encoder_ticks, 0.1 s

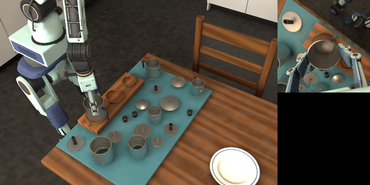R joints -9 32 -32 135 44 24 70, 347 -109 125, 0 1 -100, -76 65 0, 83. Torso joints 410. Base. Camera 1032 -655 1090, -43 53 -74, 82 57 -7
1944,2407,1688,3582,2552,2319,2846,83,410,0,0,2048

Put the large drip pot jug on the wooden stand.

1950,2409,1694,3584,2557,2314,2839,96,410,0,0,2048
